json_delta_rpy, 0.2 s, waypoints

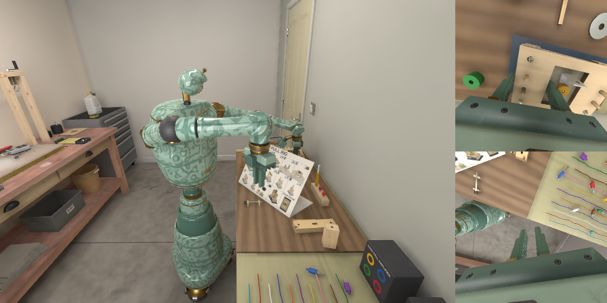R 586 -231 353, 0 0 -100, 91 -41 0, 17. L 476 600 80, 0 0 -100, -42 91 0, 62. Base. Camera 863 -812 765, -52 75 -41, 83 55 -5

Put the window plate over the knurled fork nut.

{"right": {"position": {"x": -0.1, "y": -0.3, "z": 0.0}}, "left": {"position": {"x": 0.5, "y": 0.1, "z": -0.6}, "rotation": {"roll": 0.1, "pitch": 0.0, "yaw": 0.1}, "grip": 0.48}, "base": {"forward": 0.0, "left": -0.1, "turn_left": 0.0}}
